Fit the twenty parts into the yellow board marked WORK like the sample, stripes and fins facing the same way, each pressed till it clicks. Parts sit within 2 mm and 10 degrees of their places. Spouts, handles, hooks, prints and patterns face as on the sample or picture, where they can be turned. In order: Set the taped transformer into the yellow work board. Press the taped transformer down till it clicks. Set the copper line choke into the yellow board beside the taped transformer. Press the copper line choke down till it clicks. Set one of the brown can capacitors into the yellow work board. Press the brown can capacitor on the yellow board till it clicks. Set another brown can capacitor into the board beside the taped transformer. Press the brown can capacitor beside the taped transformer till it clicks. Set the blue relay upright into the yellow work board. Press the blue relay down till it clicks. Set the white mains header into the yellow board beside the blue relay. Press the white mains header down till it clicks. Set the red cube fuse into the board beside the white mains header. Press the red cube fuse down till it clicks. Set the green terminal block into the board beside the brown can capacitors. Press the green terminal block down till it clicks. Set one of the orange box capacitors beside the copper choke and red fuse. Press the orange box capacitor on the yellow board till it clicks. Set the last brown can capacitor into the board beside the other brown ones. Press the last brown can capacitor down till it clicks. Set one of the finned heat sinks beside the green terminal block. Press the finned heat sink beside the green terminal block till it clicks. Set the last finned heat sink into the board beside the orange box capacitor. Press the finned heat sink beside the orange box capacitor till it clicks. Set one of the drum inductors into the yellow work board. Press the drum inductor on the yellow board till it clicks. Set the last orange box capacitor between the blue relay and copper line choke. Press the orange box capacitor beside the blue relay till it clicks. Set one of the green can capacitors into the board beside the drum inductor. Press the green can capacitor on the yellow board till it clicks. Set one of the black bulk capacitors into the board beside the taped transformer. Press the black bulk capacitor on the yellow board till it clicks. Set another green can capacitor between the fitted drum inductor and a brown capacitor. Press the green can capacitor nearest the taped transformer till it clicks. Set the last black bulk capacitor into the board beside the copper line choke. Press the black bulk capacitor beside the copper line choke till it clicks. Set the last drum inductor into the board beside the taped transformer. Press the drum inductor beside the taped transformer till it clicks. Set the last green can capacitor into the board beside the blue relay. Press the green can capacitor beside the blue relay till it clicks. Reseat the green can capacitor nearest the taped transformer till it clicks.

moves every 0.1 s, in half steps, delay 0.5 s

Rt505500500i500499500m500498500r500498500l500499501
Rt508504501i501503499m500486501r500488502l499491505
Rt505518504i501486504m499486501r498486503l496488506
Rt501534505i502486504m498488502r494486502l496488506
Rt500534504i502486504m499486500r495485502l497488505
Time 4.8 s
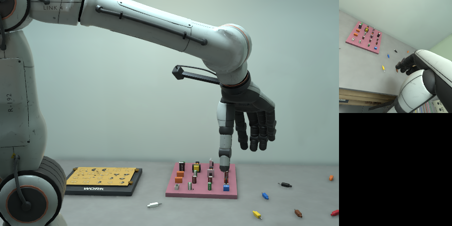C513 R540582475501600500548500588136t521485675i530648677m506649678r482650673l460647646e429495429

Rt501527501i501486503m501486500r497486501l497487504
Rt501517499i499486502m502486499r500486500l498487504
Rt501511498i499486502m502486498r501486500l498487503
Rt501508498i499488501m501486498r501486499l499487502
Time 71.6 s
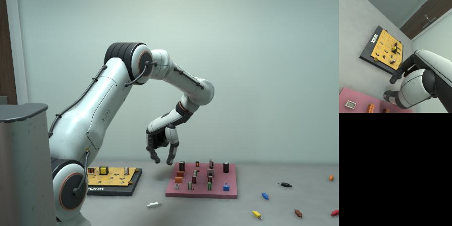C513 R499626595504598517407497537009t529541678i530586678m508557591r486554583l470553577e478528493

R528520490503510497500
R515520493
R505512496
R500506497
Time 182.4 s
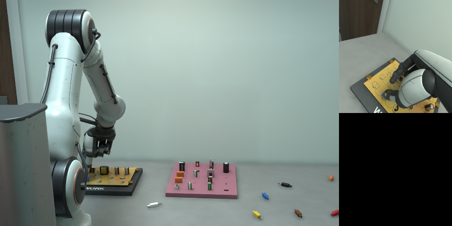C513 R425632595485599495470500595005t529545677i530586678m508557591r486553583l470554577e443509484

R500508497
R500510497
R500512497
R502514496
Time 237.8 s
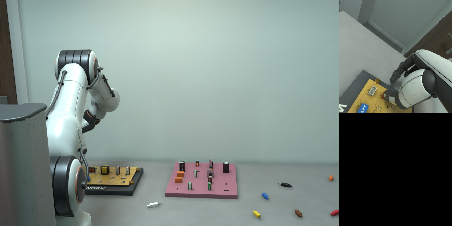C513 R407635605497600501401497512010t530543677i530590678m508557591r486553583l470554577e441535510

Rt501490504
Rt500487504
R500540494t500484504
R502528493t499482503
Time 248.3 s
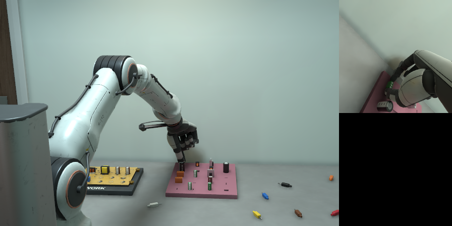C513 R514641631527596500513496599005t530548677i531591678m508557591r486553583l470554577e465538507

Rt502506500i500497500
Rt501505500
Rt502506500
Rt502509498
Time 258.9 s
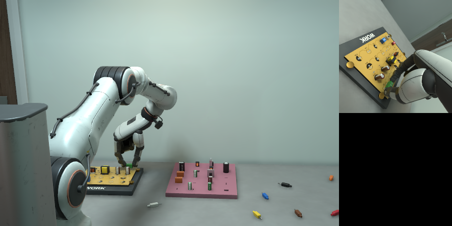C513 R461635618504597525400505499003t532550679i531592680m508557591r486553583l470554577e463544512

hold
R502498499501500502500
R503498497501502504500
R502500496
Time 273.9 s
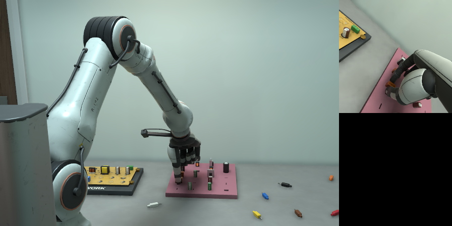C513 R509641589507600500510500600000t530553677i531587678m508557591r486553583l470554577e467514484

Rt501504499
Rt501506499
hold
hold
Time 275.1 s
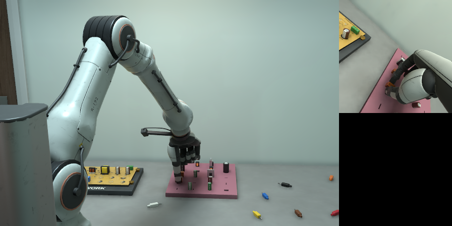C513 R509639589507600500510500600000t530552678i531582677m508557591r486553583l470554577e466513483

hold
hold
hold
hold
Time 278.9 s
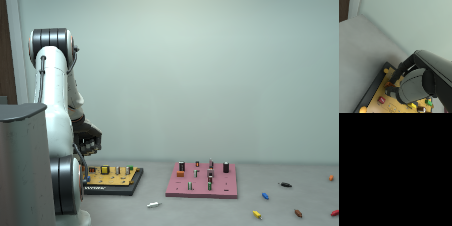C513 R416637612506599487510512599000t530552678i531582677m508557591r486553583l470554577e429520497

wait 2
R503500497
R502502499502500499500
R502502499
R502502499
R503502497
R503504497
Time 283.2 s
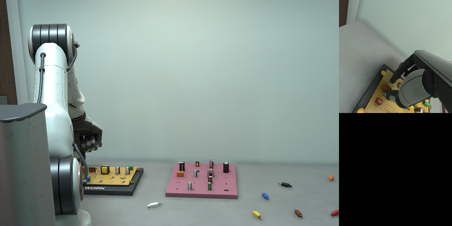C513 R417633614503600495510505599006t530545677i529587678m508557591r486553583l470554577e431517494

R502512496
R503518495t499501500
R506524495
R508532494
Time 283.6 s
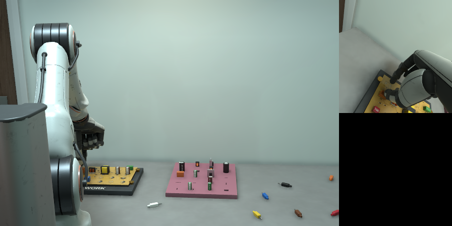C513 R417633617500600502510498600005t530545677i530586678m508557591r486553583l470554577e432517494

R508540494t498499501
Rt500498501
Rt501496502
Rt501494502
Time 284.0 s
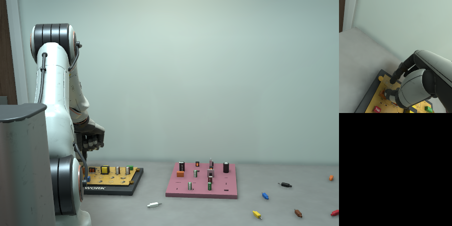C513 R417634617499600502510498600004t530546677i530586678m508557591r486553583l470554577e432517494

Rt501492503
R507538496t501490503
R509526495t500489503
R510514494t500488502
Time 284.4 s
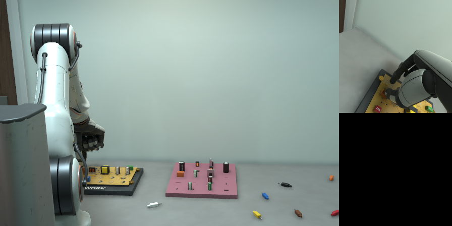C513 R417634616498600502509498600003t530548676i530586678m508557591r486553583l470554577e432518495

R524494491502502496500t500486502
R542474485502504496500t500485501
R569464479503506495500t498495500
R589466472502506493500t499507499
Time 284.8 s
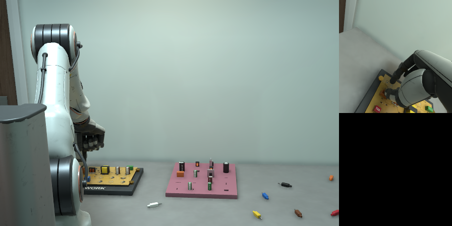C513 R417634617498600502509499600003t530547677i530586678m508557591r486553583l470554577e432518494

R598480470499506493500t499511499
R601488471499506493500t500509499
R605494469498508491500t500505499
R605496469498508491500
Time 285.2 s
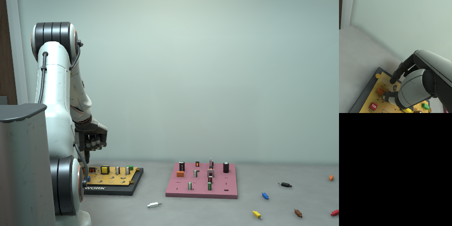C513 R424631615500600502511498599017t531534679i530586678m508557591r486553583l470554577e435514490

R605496469498508491500
R602496469499508493500
R601496471499508493500
R601496471498508491500
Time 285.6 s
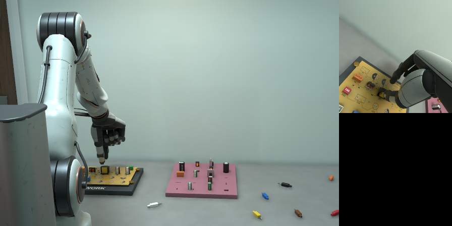C513 R445627609505600502516497599007t530544678i530586678m508557591r486553583l470554577e441510485

R603496471498508491500
R603496471498508491500
R602496472496508493500
R603496471498508491500
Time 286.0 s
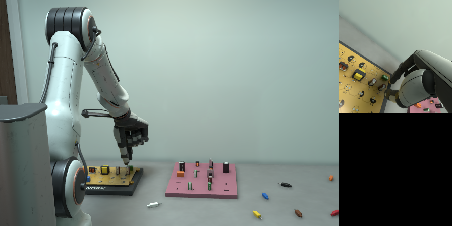C513 R468627602510599501522497597005t530545677i530586678m508557591r486553583l470554577e447508482

R603496471498508491500
R603498471498508491500
R599500472498508491500
R595504473499508493500
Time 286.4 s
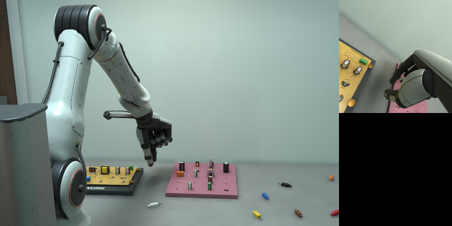C513 R491626596516599499527497596005t530545677i530586678m508557591r486553583l470554577e453508480

R584506476498506494500
R574510480498506494500
R555516485499504493500
R539520488500504494500
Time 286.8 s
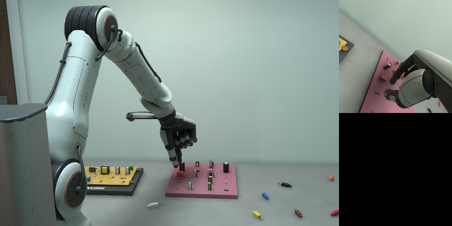C513 R514626590521598496533497594005t530545677i530586678m508557591r486553583l470554577e460509479

R525518492
R512516495
hold
R499500498499500498500
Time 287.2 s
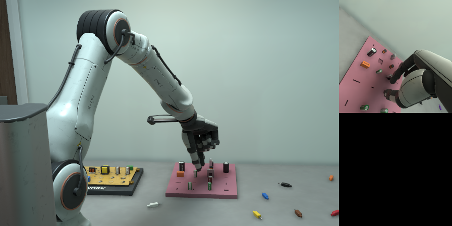C513 R531628585524597493537497593005t530545677i530586678m508557591r486553583l470554577e466511481

hold
hold
hold
hold
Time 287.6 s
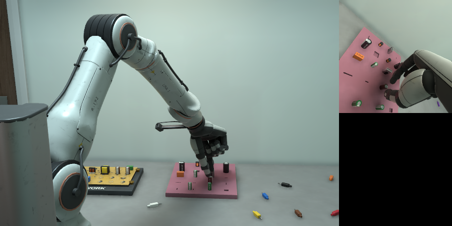C513 R536633584525597493538496592005t530545677i530586678m508557591r486553583l470554577e468513482

R499500498
hold
hold
hold
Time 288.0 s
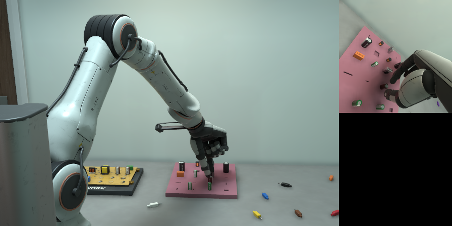C513 R536633584526596493539497592005t530545677i530586678m508557591r486553583l470554577e467513482

R500504503500502500500
R504512507500506500500
R502524506
R498528501
R499522498
R499514498
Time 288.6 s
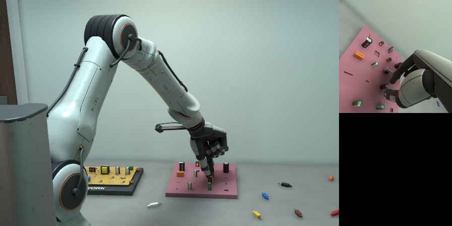C513 R536633584526596493539497592005t530545677i530586678m508557591r486553583l470554577e468514483

hold
R499500498
hold
hold
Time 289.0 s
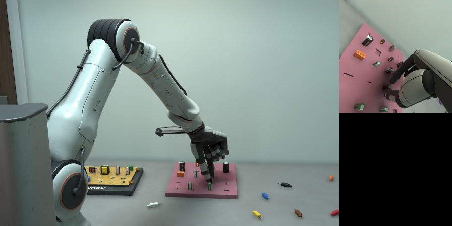C513 R536639585525596492541497591005t530545677i530586678m508557591r486553583l470554577e469516486

Rt500504500i501496500
hold
Ri501495499
Ri500494498
Rt500503499
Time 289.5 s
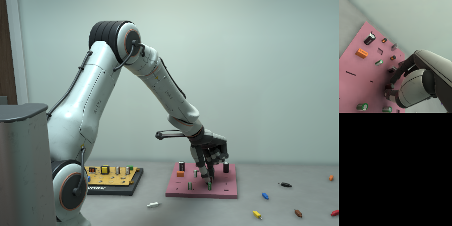C513 R536640585525596492541497591005t530545677i530586678m508557591r486553583l470554577e469517486

Rt501504499
hold
Rt502506499
hold
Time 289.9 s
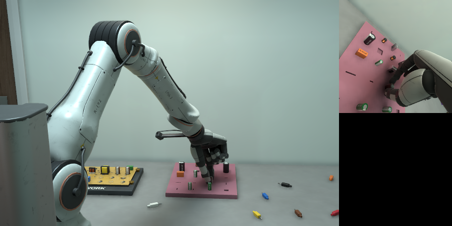C513 R537640585526596492541497591001t530548678i531582678m508557591r486553583l470554577e469517486

hold
R499492498t498501500
R499484498t499501499
R499476498t500502499
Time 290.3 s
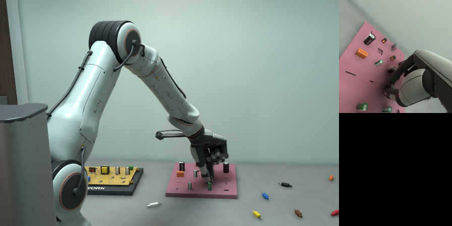C513 R537640585526596492541497591000t530548678i531581678m508557591r486553583l470554577e469517486

R502472499t501502499
R502480499t501504498
R499492498t502506498
hold
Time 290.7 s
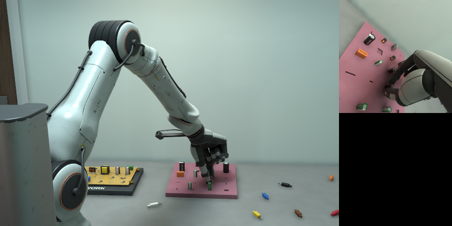C513 R536638585526596492541497591001t530547678i531581678m508557591r486553583l470554577e469516486

R499498498
hold
hold
hold
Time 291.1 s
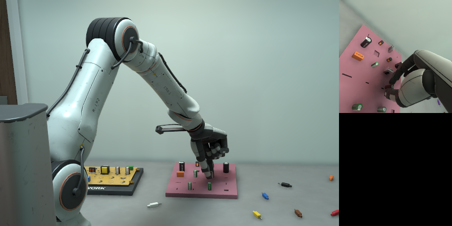C513 R537635585526596492541497591001t531547677i531581678m508557591r486553583l470554577e468515484

hold
hold
hold
R494488500500502500500
R484476500500506500500
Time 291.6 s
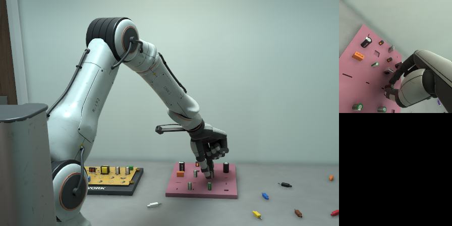C513 R537635585526596492541497591000t532548677i531581678m508557591r486553583l470554577e468515484

R467468504500516500500
R450470506500528500500
R430474509500538500500
R414478512497546500500
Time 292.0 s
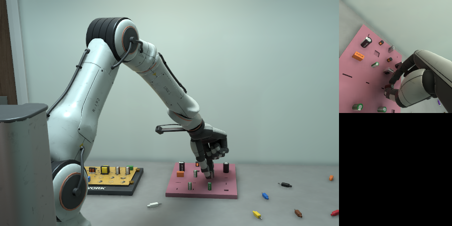C513 R537635585525596492541497591000t532548677i531581678m508557591r486553583l470554577e468514484

R402482514497552500500
R401488513497554500500
R401492513497554500500
R397494514497554503500
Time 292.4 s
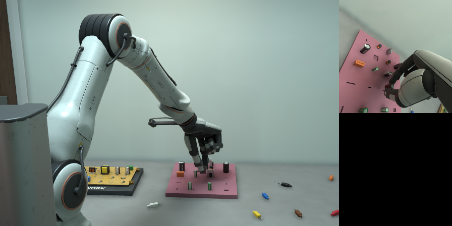C513 R528629586523597489555497584000t532548677i531581678m508557591r486553583l470554577e461512484

R395494512497556503500
R398494512497556503500
R398498512497554503500
R400500511497554503500
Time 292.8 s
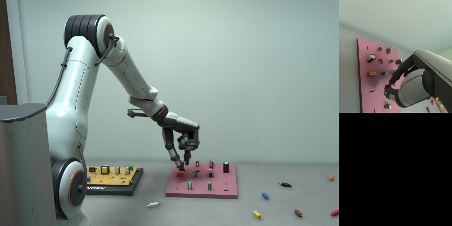C513 R507626589517597481582497557000t532548677i531581678m508557591r486553583l470554577e451515491

R403504508497552503500
R410508508498550504500
R423516507498542504500
R437524506498534504500
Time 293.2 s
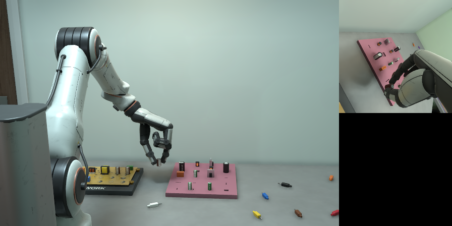C513 R485624592506597477598498518000t532548677i531581678m508557591r486553583l470554577e442524501

R462534501498522504500
R483538499498510501500
R496532498498504501500
R499520498
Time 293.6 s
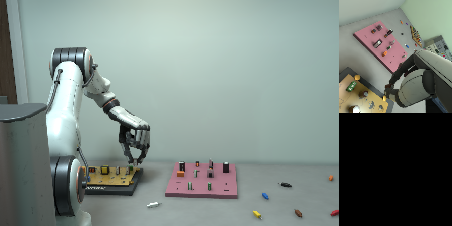C513 R464625594496597477598499480000t532548677i531581678m508557591r486553583l470554577e436538512

R502510496500500503500
hold
hold
R502498499
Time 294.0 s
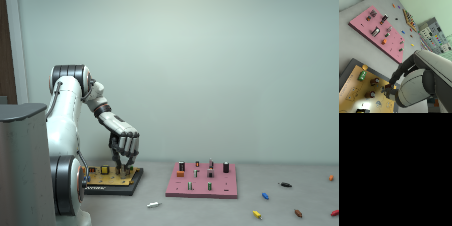C513 R456633595493597477594499467000t532548677i531581678m508557591r486553583l470554577e434546516

hold
R502500499
R502502499499498498500
R502502499
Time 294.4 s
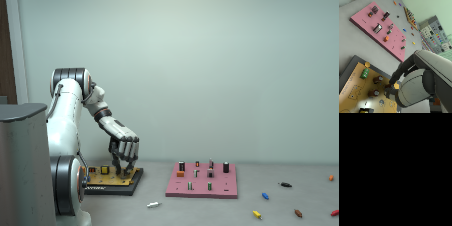C513 R456635595491597476594500467000t532548677i531581678m508557591r486553583l470554577e434546516

R499502498
R500502497
R502504499
hold
hold
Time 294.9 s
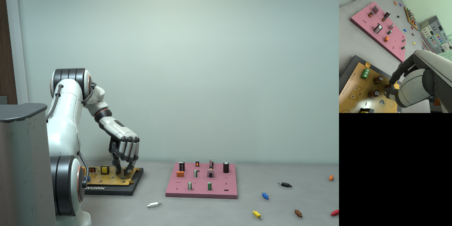C513 R456635595492597476595500468000t532548677i531581678m508557591r486553583l470554577e434547516

R500498497
hold
Rt501497500i500502500
Rt502496500
